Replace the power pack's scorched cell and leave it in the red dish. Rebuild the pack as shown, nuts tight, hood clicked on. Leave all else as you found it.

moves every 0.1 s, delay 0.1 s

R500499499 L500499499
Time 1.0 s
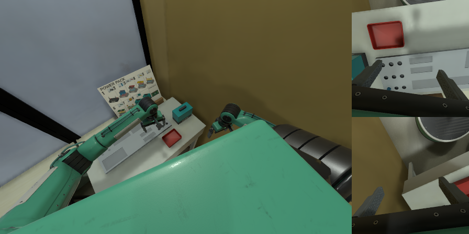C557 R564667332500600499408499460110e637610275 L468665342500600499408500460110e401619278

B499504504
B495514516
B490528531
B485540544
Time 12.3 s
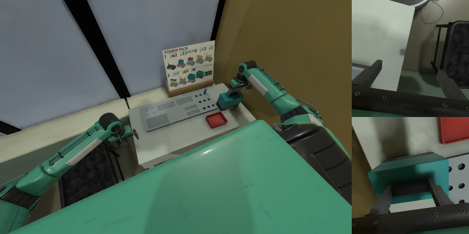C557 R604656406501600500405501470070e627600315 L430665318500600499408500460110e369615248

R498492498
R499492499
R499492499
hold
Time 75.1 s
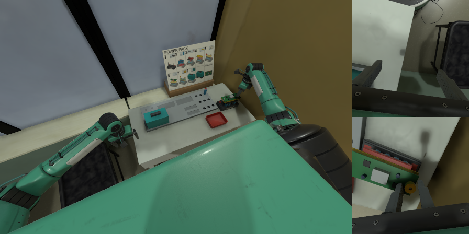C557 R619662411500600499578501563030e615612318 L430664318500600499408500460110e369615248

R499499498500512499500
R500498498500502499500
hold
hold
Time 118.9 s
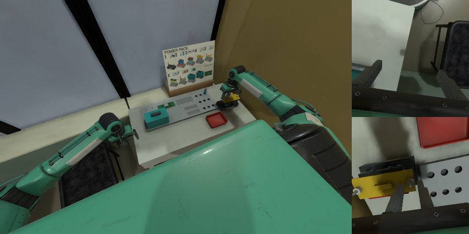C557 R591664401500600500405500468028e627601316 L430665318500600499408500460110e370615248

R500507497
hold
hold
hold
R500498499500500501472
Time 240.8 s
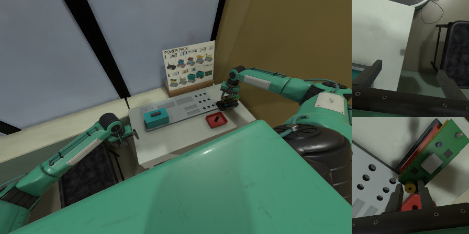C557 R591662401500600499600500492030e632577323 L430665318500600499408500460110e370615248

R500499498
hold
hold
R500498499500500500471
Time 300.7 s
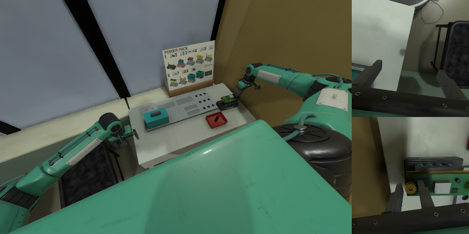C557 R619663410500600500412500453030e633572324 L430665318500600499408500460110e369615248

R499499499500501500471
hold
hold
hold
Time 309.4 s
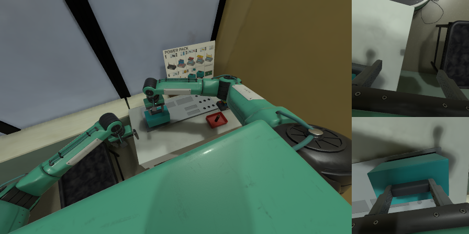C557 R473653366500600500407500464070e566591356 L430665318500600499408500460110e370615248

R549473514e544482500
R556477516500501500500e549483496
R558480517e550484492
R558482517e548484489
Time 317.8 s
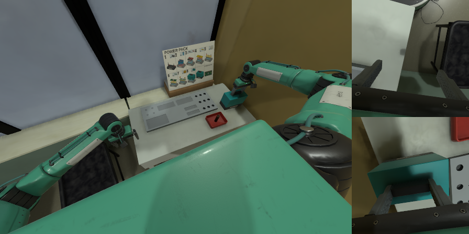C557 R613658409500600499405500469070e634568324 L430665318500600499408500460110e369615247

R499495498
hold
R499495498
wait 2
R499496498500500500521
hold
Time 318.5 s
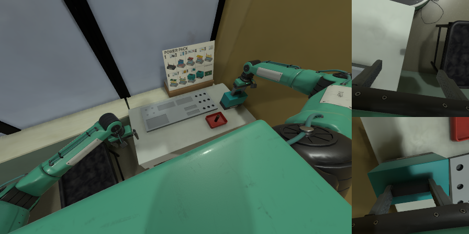C557 R613657409500600499405500470091e634568324 L429665318500600499408500460110e369615247

hold
hold
R500495499
R500485499
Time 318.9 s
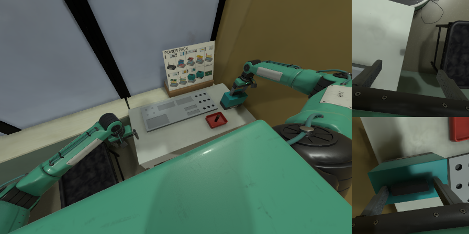C557 R613656409500600499405500470091e634568324 L430665318500600499408500460110e369615248

R499473497
R497464494
R493461486
R486464476
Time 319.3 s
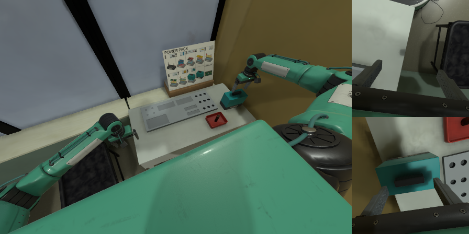C557 R611641405500600500405500470091e638563320 L430665318500600499408500460110e369615248

R482469468
R480473465
R482479468
R486485475
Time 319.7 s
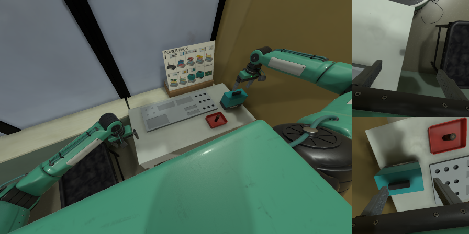C557 R604632393500600500405500470091e644556311 L430665318500600499408500460110e369615248

R491491484
R496495493
hold
hold
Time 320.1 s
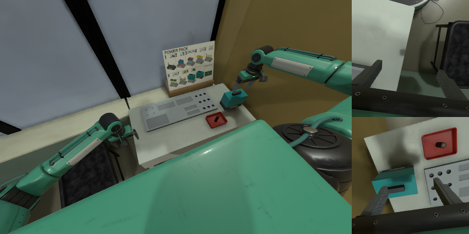C557 R602629389500600499405500470091e645554309 L430665318500600499408500460110e369615248

R500499498
hold
hold
hold
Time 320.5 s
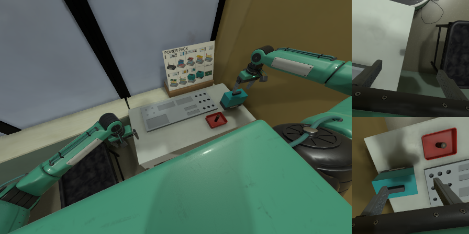C557 R602629389500600499405500470091e645554309 L430665318500600499408500460110e369615248

hold
hold
hold
hold
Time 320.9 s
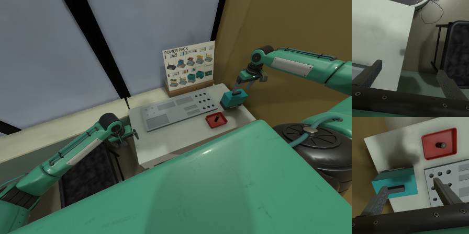C557 R602630389500600499405500470091e645554309 L430665318500600499408500460110e369615248

hold
hold
hold
hold
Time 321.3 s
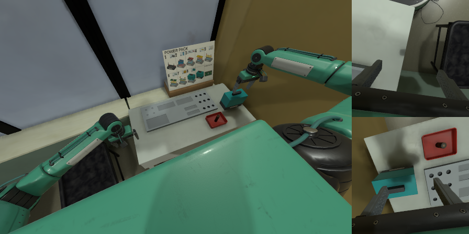C557 R602630389500600499405500470091e645554309 L430665318500600499408500460110e369615248

done
